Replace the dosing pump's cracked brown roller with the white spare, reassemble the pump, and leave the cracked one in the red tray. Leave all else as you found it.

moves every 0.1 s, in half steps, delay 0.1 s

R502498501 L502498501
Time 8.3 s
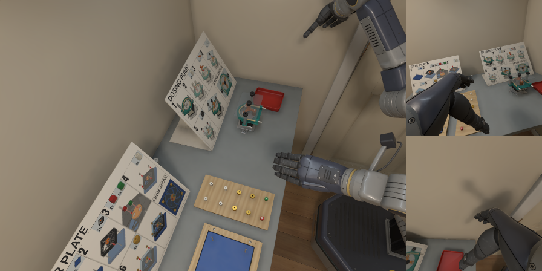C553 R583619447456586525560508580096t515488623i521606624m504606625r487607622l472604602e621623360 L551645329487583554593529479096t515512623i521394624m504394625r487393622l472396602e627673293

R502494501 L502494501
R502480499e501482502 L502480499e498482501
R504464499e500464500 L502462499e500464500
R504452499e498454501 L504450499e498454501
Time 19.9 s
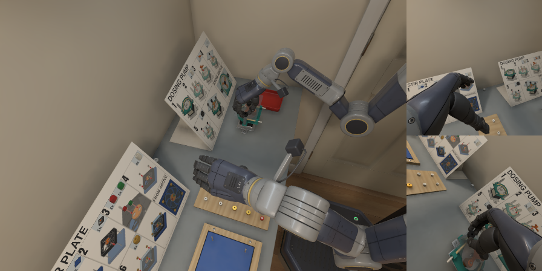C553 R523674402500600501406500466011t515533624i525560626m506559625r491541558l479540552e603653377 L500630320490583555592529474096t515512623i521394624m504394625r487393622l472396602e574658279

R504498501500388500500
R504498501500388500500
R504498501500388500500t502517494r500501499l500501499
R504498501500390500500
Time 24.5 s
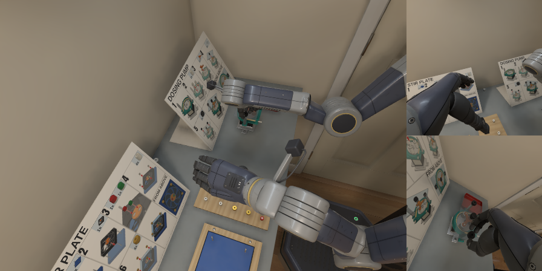C553 R523674402500600500558500582017t515530624i524563625m506562625r490540566l478539559e583634359 L500630320490583555592529474096t515512623i521394624m504394625r487393622l472396602e574658279

R502498499501490502500t500498500i500496500m500501500
R502498499501476502500i500496500m500501500
R502500499500456500500t500501500i499500500m500499500
R504500499500428500500t501507499i499499499m500496499r500500499l501500499
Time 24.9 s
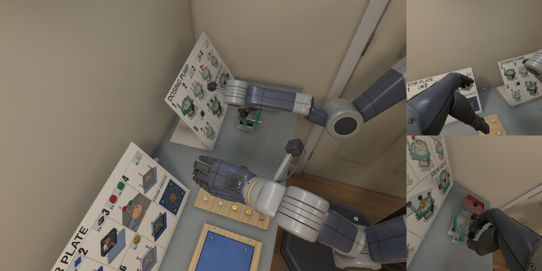C553 R523673402500600500550500587016t515530624i524560626m506561625r490540566l478539559e585637359 L500630320490583555592529474096t515512623i521394624m504394625r487393622l472396602e574658279

R504500499500402500500t501511497i499496498m500494498r500500497l501500497e574566497
R504500499500390500500
R504498501500388500500t500509497i499494498r500500497l501500497
R502498501500388500500t499509498m499494498r500500497l500500498
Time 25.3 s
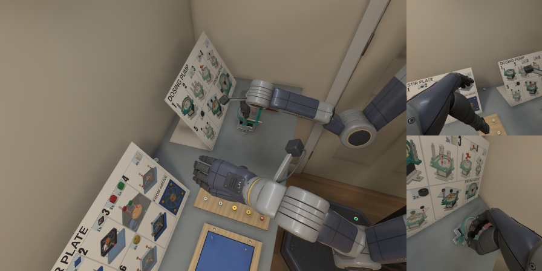C553 R524674402500600500476500597013t516533624i524561625m507560625r490540563l479540557e604653360 L500630320490583555592529474096t515512623i521394624m504394625r487393622l472396602e574658279

R502498501500390500500l500500498
R502498501500390500500m500495498r500500497l500500498
R504498501500388500500l500501498
R504500501500388500500t498509497r500501497l500501498
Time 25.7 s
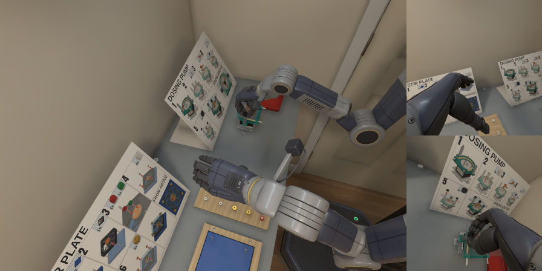C553 R524674402501600500412501547012t516533624i523561625m506559625r491540560l479540554e612657367 L500630320490583555592529474096t515512623i521394624m504394625r487393622l472396602e574658279

R502500499498388501500
R502498499498388501500
R502498501498388501500r499501499l500501499
R502498501498388501500e432454556
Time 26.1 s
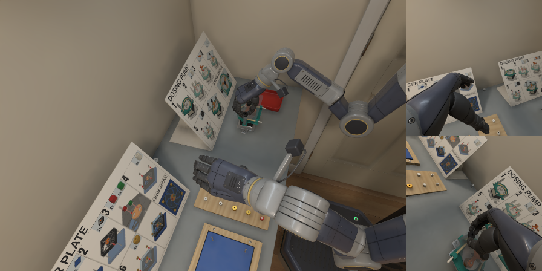C553 R523674402500600500406500467013t515532624i523560625m506560625r491541557l479541552e603653377 L500630320490583555592529474096t515512623i521394624m504394625r487393622l472396602e574658279

R502498499500388500500
R502498499500388500500r500501499
R502498501500388500500
R502498499500390500500
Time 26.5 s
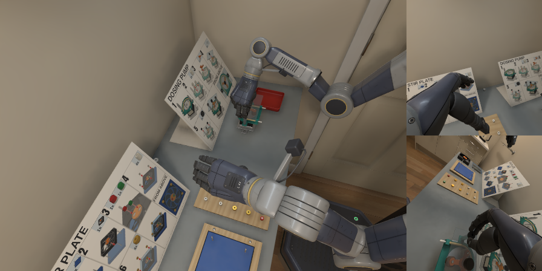C553 R523674402500600500452500412013t515532624i523560625m506559625r490542557l478542552e593644387 L500630320490583555592529474096t515512623i521394624m504394625r487393622l472396602e574658279

R502498499500398500500
R502498501498434501500
hold
hold
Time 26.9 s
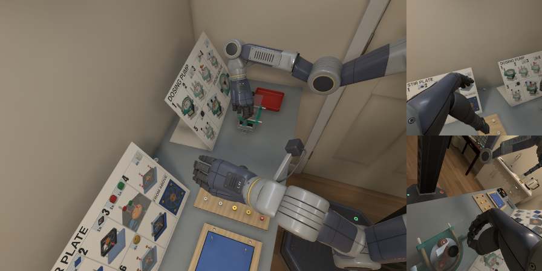C553 R523674402500600499521499402013t515532624i523560625m506560625r490542556l478542551e582627396 L500630320490583555592529474096t515512623i521394624m504394625r487393622l472396602e574658279

hold
R502498499501504502500t499505499i500497500m500497499
R502498499502512501500t500501500i500499500m500499500
R502498499502526499500t500499500i500501500m500501500
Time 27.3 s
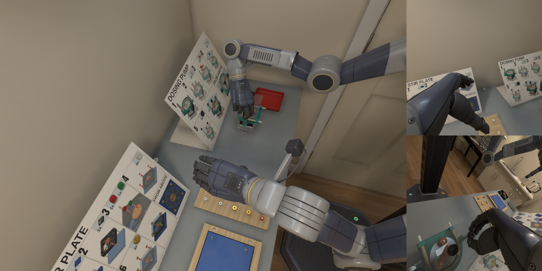C553 R523673402500600500518500402014t515532624i524561626m507560626r490542556l478542551e582629396 L500630320490583555592529474096t515512623i521394624m504394625r487393622l472396602e574658279

R502500499500544500500t500497500i500502500m500502500
R502500501500574500500i500503499m500502499
R504500499500598500500
R506500498500608500500e556574439
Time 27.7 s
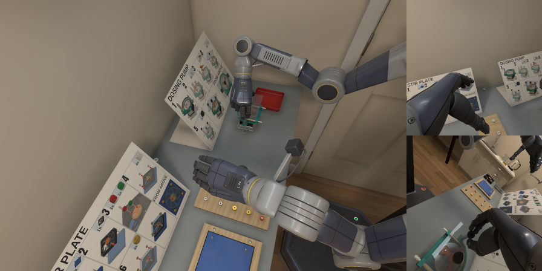C553 R523673402500600500467500406019t515529624i524564625m507563625r490542556l478542551e590641390 L500630320490583555592529474096t515512623i521394624m504394625r487393622l472396602e574658279

R506500498500612500500m500503500r500499501l500499501
R504498499500612500500r500497503l500498504
R502498499500612500500r500499506l500499503
R502498499500612500500t500499500r500500505
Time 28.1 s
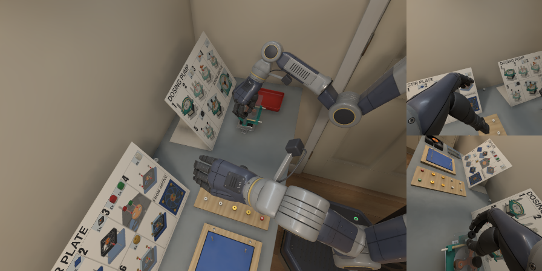C553 R524674402501600500408500461021t515529624i524564625m507565625r490540560l478540554e604654376 L500630320490583555592529474096t515512623i521394624m504394625r487393622l472396602e574658279

R501498498500610500500i500501501r500499503l501500502
R501498498500610500500r500500502
R501498498500612500500r500500502l500500502e516504458
R501498498502612499500r500500502l500500502
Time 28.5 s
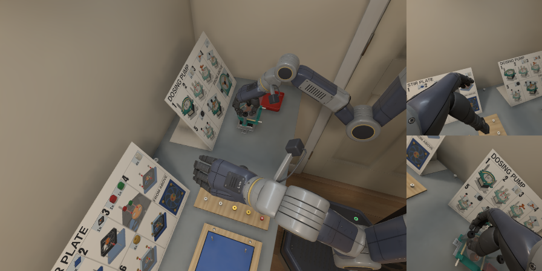C553 R524674402500600499405501533022t515528624i524566626m507566625r490540563l479540556e611658369 L500630320490583555592529474096t515512623i521394624m504394625r487393622l472396602e574658279

R499500496502612499500r500500502
R499500498500612500500r500500502l500500502
R499498498500612500500
R501498498499612498500
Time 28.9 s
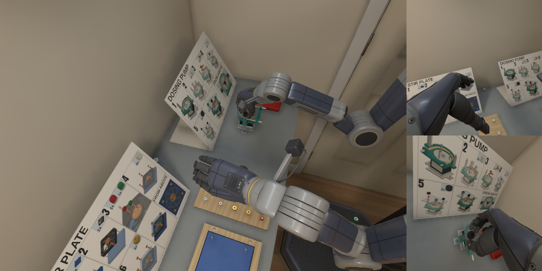C553 R524674402499600500470500596022t515528624i524566626m507566625r490540566l478540559e603652360 L500630320490583555592529474096t515512623i521394624m504394625r487393622l472396602e574658279

R501498498499612498500l501499501
R500498500499614498500
R502498501499606498500
R502496499502564499500
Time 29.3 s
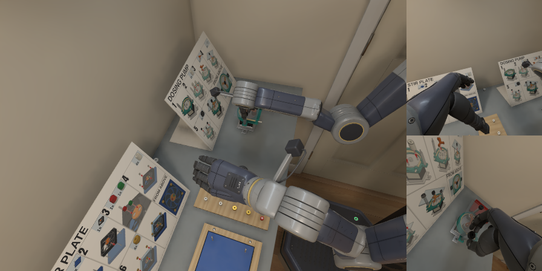C553 R523674402500600500542500591022t515528624i524566626m507566625r490540566l479539560e589641358 L500630320490583555592529474096t515512623i521394624m504394625r487393622l472396602e574658279

R502496499500522500500
R504498501
R504498501500500500500
hold
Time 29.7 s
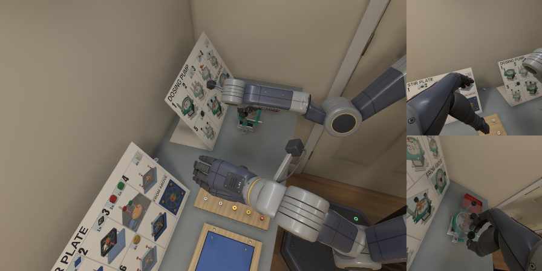C553 R523673402500600500558500581022t515528624i524566626m507566625r490540566l479539560e583634359 L500630320490583555592529474096t515512623i521394624m504394625r487393622l472396602e574658279

hold
Rt500503500i500495500m500496500
R502500501498498501500t500504500i500494500
R504500501498494501500i500494499m500495500
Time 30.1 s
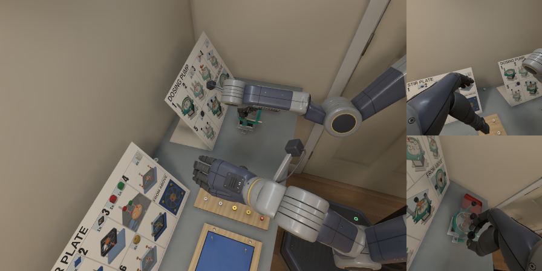C553 R523673402500600500558500582017t515531624i524562626m507563625r490540566l479539560e583634359 L500630320490583555592529474096t515512623i521394624m504394625r487393622l472396602e574658279

R504500501500490500500t500504500i500494499m500495500
R504500499500476500500t500499500i500499500m500495500
R502498499501456502500t500501500m500499500
R502500499501426502500t500506498i499497499m500499499r500500499l500500499
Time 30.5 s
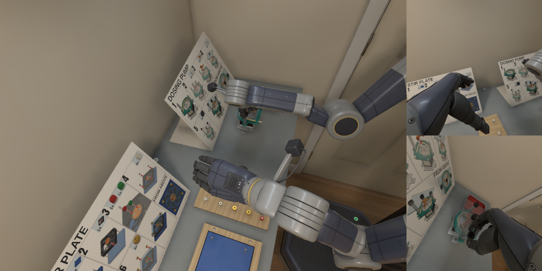C553 R523673402500600500542500591015t515530625i524560626m507560626r490540566l479539560e587639358 L500630320490583555592529474096t515512623i521394624m504394625r487393622l472396602e574658279

R502500499500402500500t500511497i499495498m499497498r500500497l500500497
R504500499500392500500t500511497i499495498m499496498l501500497e581564507
R504498499500388500500i499494498m500495498r500500497
R504498501500388500500r500500497l501501497
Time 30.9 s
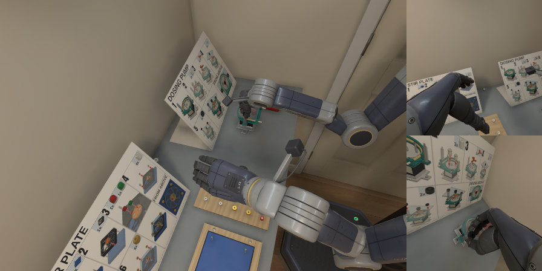C553 R523673401500600500466500594012t516533624i524560625m506560625r490540563l479539557e604653360 L500630320490583555592529474096t515512623i521394624m504394625r487393622l472396602e574658279

R504498501500388500500r500500497
R504498501500388500500r500500497l500500498
R502500501500390500500r500500497l500500498
R502500501498390501500
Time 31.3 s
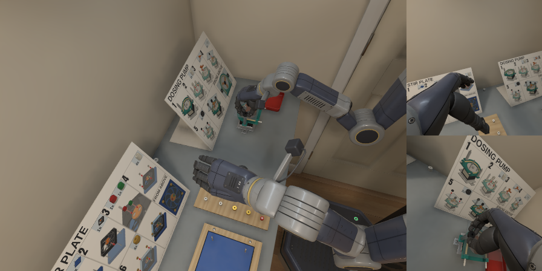C553 R524673402501600500412501547012t516533624i524560626m507560625r490540560l479540554e611657365 L500630320490583555592529474096t515512623i521394624m504394625r487393622l472396602e574658279

R502498501498388501500
R502498501498388501500r500501498l500501498
R502498501498388501500
R502498501498388501500e432454556
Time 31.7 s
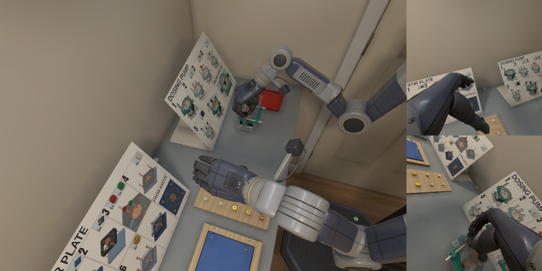C553 R523673402500600501410501457012t516533624i524560625m507560625r491540557l479541551e603653377 L500630320490583555592529474096t515512623i521394624m504394625r487393622l472396602e574658279

R502498501498388501500t499509497r499501499l500501499
R502498499498388501500
R500498500500388500500
R500498500500390500500r500502499
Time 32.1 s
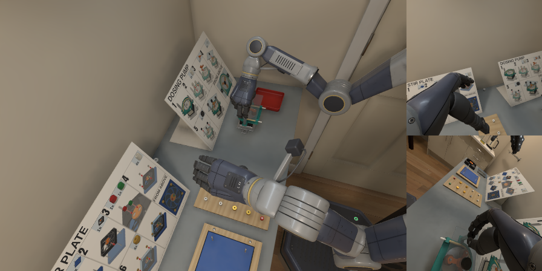C553 R523673402500600500472500404012t516532624i524559625m507559625r490541556l478542551e589640390 L500630320490583555592529474096t515512623i521394624m504394625r487393622l472396602e574658279

R502498499500398500500
R502498501500434500500
hold
hold
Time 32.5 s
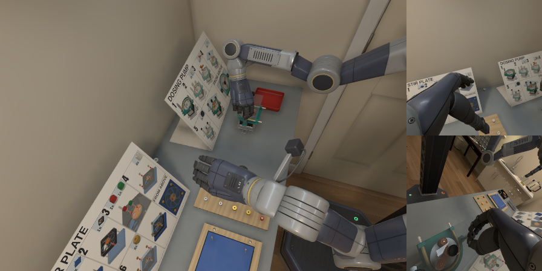C553 R523673402501600500521500402012t516533624i524560625m507560625r490543556l478542550e582628396 L500630320490583555592529474096t515512623i521394624m504394625r487393622l472396602e574658279

hold
R502498499501504502500t499505499i499496499m500497499
R502498499501510502500t500501500i500499500m500499500
R502498499500526500500t500499500i500501500m500501500
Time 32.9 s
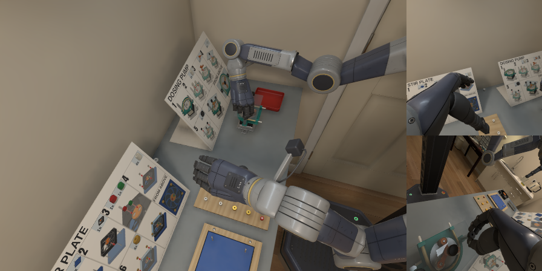C553 R523673402500600500518500402013t515532624i524560626m507560626r490543556l478542550e582629396 L500630320490583555592529474096t515512623i521394624m504394625r487393622l472396602e574658279

R502500501500544500500t500497500i500503500m500502500
R502500499500572500500t500497500i500503500m500503500
R502500499500598500500
R504500499500610500500t501500500i500502500m500502500e556574437
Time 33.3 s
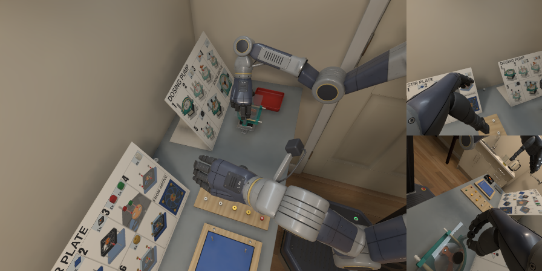C553 R523673402500600500467500405020t515529624i524563626m507564626r490543556l478542550e590641390 L500630320490583555592529474096t515512623i521394624m504394625r487393622l472396602e574658279

R506498498500612500500t501500500r500499502l500499501
R506498498500612500500t499500500m500501499r500498506l500498505
R504498499500612500500t499499500r500499504l500498504
R502498499500610500500i499500500r500499507l501499506
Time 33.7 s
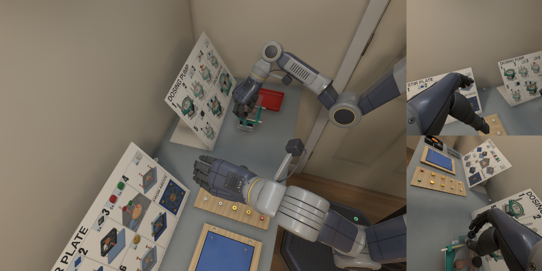C553 R524674402500600500412500452021t515529624i524565626m507565625r490541559l478540554e600651379 L500630320490583555592529474096t515512623i521394624m504394625r487393622l472396602e574658279

R501498498500610500500
R501498498500612500500r500499504l501500504
R501498498500612500500r500500502l500500502
R499498498502612499500
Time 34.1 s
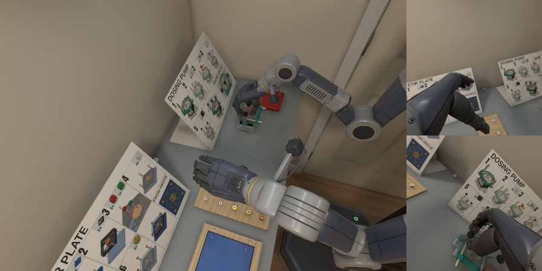C553 R524673402500600499406500533022t515528624i523565626m507565625r490540565l479539559e612657369 L500630320490583555592529474096t515512623i521394624m504394625r487393622l472396602e574658279

R499498498502612499500e467482461
R499498496500612500500
R499500496499612498500
R501500498499612498500
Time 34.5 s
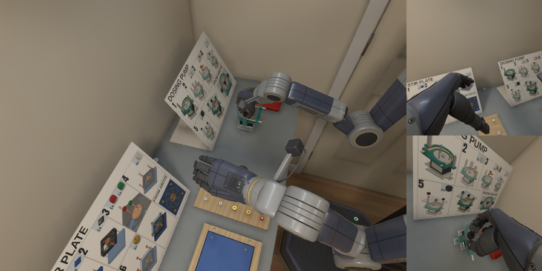C553 R524673402499600500470500596022t515528624i523565626m507565625r490540566l479539559e603652360 L500630320490583555592529474096t515512623i521394624m504394625r487393622l472396602e574658279

R502498499499612498500
R502498499499614498500
R500496500499606498500
R502496499502564499500
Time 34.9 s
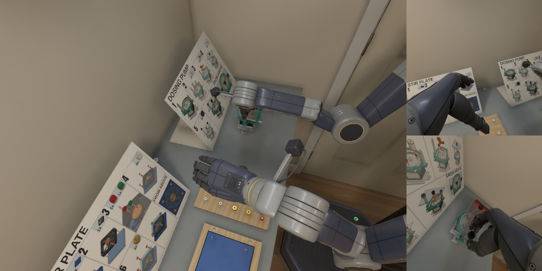C553 R523674401500600500542500591022t515528624i523565626m507565625r490540566l479539559e589641357 L500630320490583555592529474096t515512623i521394624m504394625r487393622l472396602e574658279

R504496501502522499500
R504498501
hold
Rt500504500i500494499m500497500
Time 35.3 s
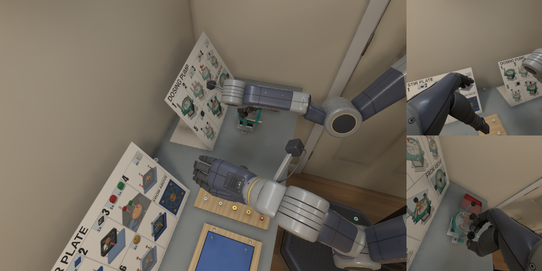C553 R523673402500600501558499581022t515528624i523565626m507565625r490540566l479539559e582634359 L500630320490583555592529474096t515512623i521394624m504394625r487393622l472396602e574658279

Rm500496500
R502500499498498501500t500504500i500494499m500496500
R502500499498494501500t500499500i500501500m500496500
R504500499500490500500t500501500i500499500m499500500
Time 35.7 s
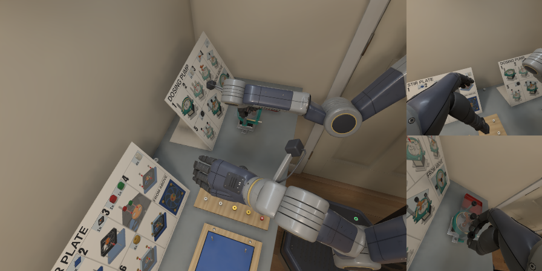C553 R523673402500600500557500582015t515531624i524561625m507561625r490540566l479539559e583634359 L500630320490583555592529474096t515512623i521394624m504394625r487393622l472396602e574658279

R504500499500476500500t501506498i499497499m499499499r500500499l500500499
R502500499501456502500t501509498i499495499m500498499r500500497l501500497
R502500501501428502500t500506499i499496499m500498499
R504498501500402500500t500505499m500497499r500500497l501500497
